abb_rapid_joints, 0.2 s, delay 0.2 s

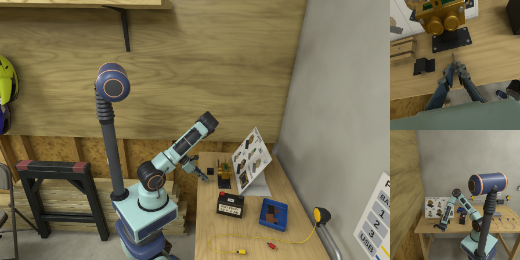R joints 9 56 52 132 74 -82 159, 450 83 874, 53 -45 -72, -64 -77 0, 12. Torso joints 377. Camera -343 -733 1781, 58 68 -44, 76 -64 2
MoveAbsJ [9.4,56.2,52.2,132.1,74.3,-81.6,159.2], vmax, fine, tool0;
g_MoveTo 12.5;
Set_torso [377.1];

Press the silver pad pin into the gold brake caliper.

MoveAbsJ [10.5,52.9,55.4,132.5,77.9,-82.9,157.6], vmax, fine, tool0;
g_MoveTo 0.0;
